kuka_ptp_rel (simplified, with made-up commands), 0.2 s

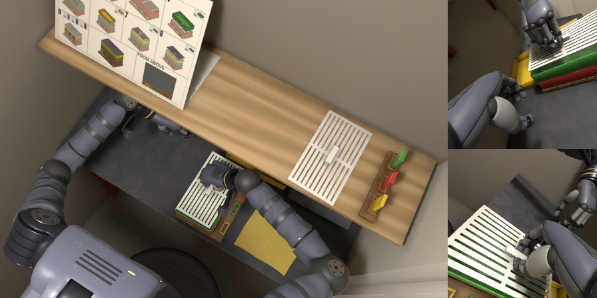R joints 68 31 -91 100 85 -47 -26, 445 10 868, 0 1 -100, 0 100 1, 9, tips 16 34 124, 22 58 125, 4 58 125, -13 52 121, -27 53 110. L joints 26 33 -18 92 76 -77 -52, 536 194 883, 6 -16 -98, -34 92 -17, 34, tips 15 -22 125, 21 -71 125, 4 -71 125, -12 -72 121, -27 -73 110. Torso joints 724. Base. Camera 160 -166 2115, 31 16 -94, 51 -86 3

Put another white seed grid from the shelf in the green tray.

R: PTP_REL {A1 -0.60, A2 0.13, A3 -0.10, A4 -0.23, A5 -0.55, A6 0.73, A7 -0.22}
R: GRIP(0.0)
L: GRIP(34.0)
